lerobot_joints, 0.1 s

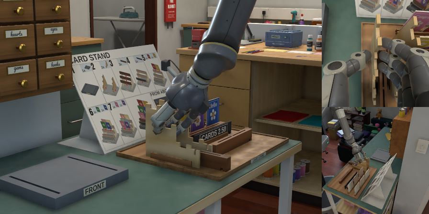R joints -57 42 -49 136 9 -16 134, 572 -13 104, 57 -31 -76, -39 -92 9, 15, tips 0 -20 176, 30 18 178, 0 18 178, -30 18 178. Torso joints 761. Base. Camera 173 1230 448, 30 -93 -22, -95 -31 0
{"j1.pos": -56.8, "j2.pos": 41.8, "j3.pos": -48.6, "j4.pos": 136.0, "j5.pos": 9.0, "j6.pos": -15.9, "j7.pos": 133.8, "grip.pos": 10, "thumb_x.pos": 0.0, "thumb_y.pos": -20.3, "thumb_z.pos": 176.2, "index_x.pos": 30.3, "index_y.pos": 18.0, "index_z.pos": 178.1, "middle_x.pos": 0.0, "middle_y.pos": 18.0, "middle_z.pos": 178.1, "ring_x.pos": -30.3, "ring_y.pos": 18.0, "ring_z.pos": 178.1, "t1.pos": 760.8, "forward.pos": 0.0, "left.pos": 0.0, "turn_left.pos": 0.0}

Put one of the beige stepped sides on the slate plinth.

{"j1.pos": -56.7, "j2.pos": 41.7, "j3.pos": -48.5, "j4.pos": 136.0, "j5.pos": 8.9, "j6.pos": -15.8, "j7.pos": 133.7, "grip.pos": 3, "thumb_x.pos": 0.0, "thumb_y.pos": -14.9, "thumb_z.pos": 176.2, "index_x.pos": 30.3, "index_y.pos": 13.5, "index_z.pos": 178.1, "middle_x.pos": 0.0, "middle_y.pos": 13.5, "middle_z.pos": 178.1, "ring_x.pos": -30.3, "ring_y.pos": 13.5, "ring_z.pos": 178.1, "t1.pos": 760.8, "forward.pos": 0.0, "left.pos": 0.0, "turn_left.pos": 0.0}
